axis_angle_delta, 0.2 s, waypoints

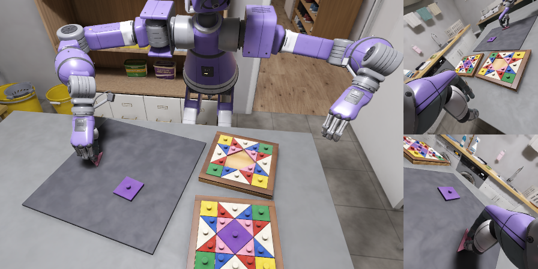R 521 -322 33, 0 0 -100, 99 14 0, 3, tips 15 33 124, 16 58 125, 6 44 72, -10 40 63. L 445 404 151, 0 0 -100, -76 65 0, 25, tips 15 -27 124, 21 -67 125, 4 -67 125, -12 -67 122. Base. Camera 1040 86 638, -74 -8 -67, -11 99 1

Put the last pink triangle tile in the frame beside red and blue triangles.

right position: 0.0 0.1 0.8; gripper: 0.0; thumb: 0.0 0.4 -0.1; index: 0.1 -0.4 -0.1; middle: 0.0 0.0 -0.2; ring: 0.0 0.1 -0.2
left position: 0.0 0.0 0.0; gripper: 2.5; thumb: 0.0 0.0 0.0; index: 0.0 0.0 -0.1; middle: 0.0 0.1 0.0; ring: 0.0 0.0 0.0
base: 0.0 0.0 0.0
